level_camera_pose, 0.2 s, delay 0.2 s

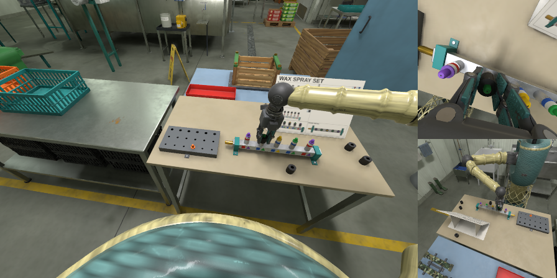R 258 548 504, -1 100 0, 100 1 -7, 31. Base. Camera 618, 0 74 67, 100 0 0
R565637376499600500600501493031 B500500500

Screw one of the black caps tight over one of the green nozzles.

R564637376499600500597501474020
